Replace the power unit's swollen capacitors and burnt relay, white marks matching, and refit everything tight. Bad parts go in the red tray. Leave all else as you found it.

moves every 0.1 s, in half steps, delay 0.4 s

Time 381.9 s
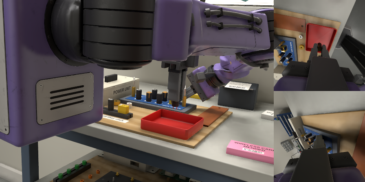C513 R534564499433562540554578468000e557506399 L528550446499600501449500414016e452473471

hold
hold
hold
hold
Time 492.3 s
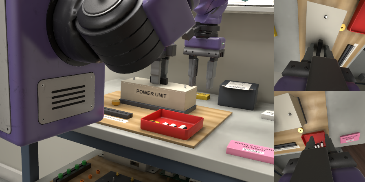C513 R545543459500600500586500449037e549458381 L519550500500600500450500414037e439475486

R484500509 L488464499500484500500
R468500522 L471470497500462500500
R451500536 L452482496500436500500e457456502
R431502550 L434494493500414500500e447446500
R416504558 L424500494500402500500e443442495
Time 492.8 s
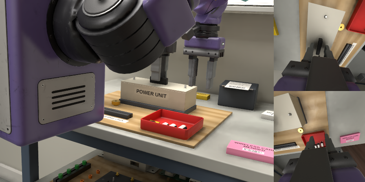C513 R544543460500600500586500449037e548457382 L519546500500600500453500412037e438472486

R420516556 L421500491500396500500e445438484
R435538545 L421498491500394500500e448440476
R461562529 L422498490500394500500e452442471
R481578514 L421500491499394502500
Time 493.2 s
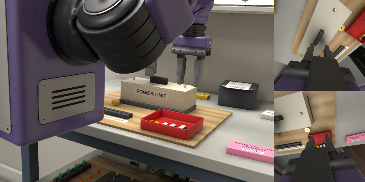C513 R534544468500600500586500449037e543457390 L509544499500600501496501400037e430464485

R495574504 L427512493499402502500
R500560500 L436532494499414502500
R501538498 L453556494500438500500
R501520498e507512505 L473576496500464500500
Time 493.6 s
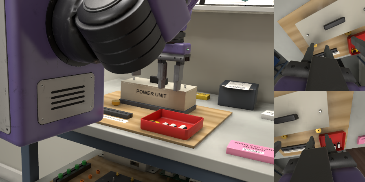C513 R525551474500600500586499449037e539459398 L497543498500600501550501413037e423456482

L491580499
L498566499
L500544500
hold
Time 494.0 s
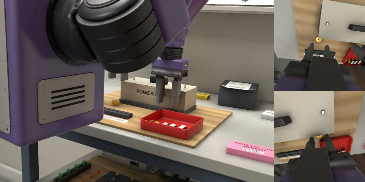C513 R525561474500600500586500449037e539464403 L486552497500600501586500448037e420449477

hold
L500500500
hold
hold
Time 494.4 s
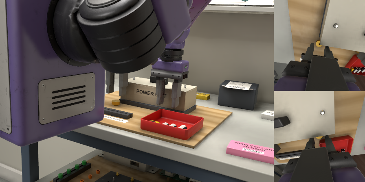C513 R525561474500600500586500449037e540464403 L486561497499600500586501450037e423452479

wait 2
R500506500 L500508500
R499516502 L500516500
R499530502 L502530501
R499538502 L502536501e513520514
R499536502 L502536501
R500528500 L500528500
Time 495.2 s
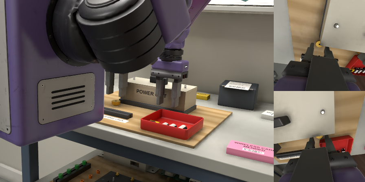C513 R525561474500600500586500449037e540465403 L486562497500600500586500450037e424453479

R500516500 L500516500
hold
hold
R500500500
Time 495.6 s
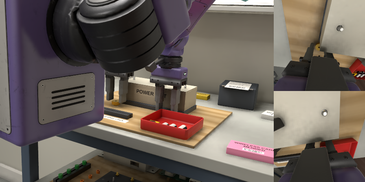C513 R525567474500600500586500449037e540467405 L486568497500600500586501449037e427456481

hold
hold
hold
R500500500500498500484 L500500500500500500484
hold
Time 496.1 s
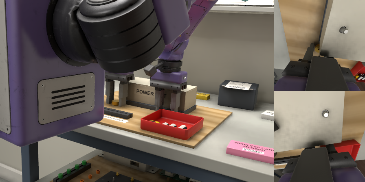C513 R525569474500600500586500449037e540468406 L486569497500600500586500449037e427457481

hold
hold
R500492500 L500492500
R500478500500498500500 L500478500500496500500
R500458500500476500500 L500454500500480500500
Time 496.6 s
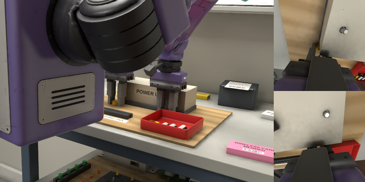C513 R525569474500600500586500450025e540468406 L486569497500600500586500449026e427457481

R498440499500440500500e521494473 L498428499500452500500
R498426499500406500500e532502468 L498404499500422500500
R499418497500384500500e536506466 L501384498500396500500
R501416498500376500500e533508470 L508386506500380500500
R502416501500372500500e530510474 L517406517500370500500
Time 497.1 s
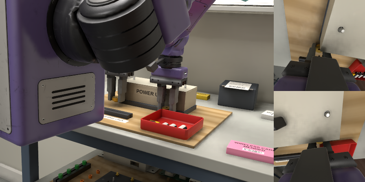C513 R525563474500600500592500461025e541466403 L486563497500600500591500459026e425453478

R504426505500370500500e526518484 L529438532498368499500
R511440512498370499500e522526493 L540468545498366499500
R519460518498370499500e519536504 L547486552500368500500
R525476524500370500500e518544510 L549494556500370500500
